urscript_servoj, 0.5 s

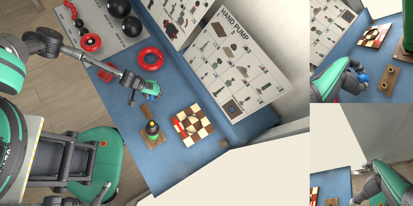R joints -36 -5 -18 139 -23 -72 107, 322 -115 941, 52 55 -65, 21 -82 -53, 96, tips 15 -12 123, 21 106 124, 4 106 125, -13 107 122, -28 104 102. L joints -5 46 -19 93 22 -40 33, 428 352 788, 0 0 -100, -100 -9 0, 24, tips 15 -23 124, 24 -60 125, 6 -64 126, -10 -40 66, -22 -39 59. Torso joints 385. Camera 474 12 1759, -3 30 -95, 100 10 0
servoj([-0.6208, -0.0933, -0.3127, 2.4301, -0.4008, -1.2622, 1.8608]) # right
rq_move(0) # right
set_thumb([0.015, -0.012, 0.123]) # right
set_index([0.021, 0.106, 0.124]) # right
set_middle([0.004, 0.106, 0.125]) # right
set_ring([-0.013, 0.107, 0.122]) # right
set_little([-0.028, 0.104, 0.102]) # right
servoj([-0.0873, 0.8017, -0.3316, 1.6306, 0.3766, -0.6966, 0.5814]) # left
rq_move(191) # left
set_thumb([0.015, -0.023, 0.124]) # left
set_index([0.024, -0.060, 0.125]) # left
set_middle([0.006, -0.064, 0.126]) # left
set_ring([-0.010, -0.040, 0.066]) # left
set_little([-0.022, -0.039, 0.059]) # left
set_torso([0.385])

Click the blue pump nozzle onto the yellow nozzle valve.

servoj([-0.1004, 0.9337, -0.2261, 1.9821, 0.4593, -1.0032, 0.6491]) # left
rq_move(239) # left
set_thumb([0.016, -0.044, 0.119]) # left
set_index([0.022, -0.051, 0.122]) # left
set_middle([0.006, -0.054, 0.121]) # left
set_ring([-0.010, -0.040, 0.061]) # left
set_little([-0.020, -0.040, 0.054]) # left
